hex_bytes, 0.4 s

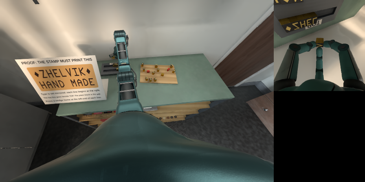R -186 500 633, -59 65 48, -65 -73 21, 13, tips 0 -18 152, 17 10 152, -5 3 146. Base. Camera 599, 0 86 51, 100 0 0

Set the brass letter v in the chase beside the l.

90685D83389FA521F2FFF800800800800800800800800800800800800
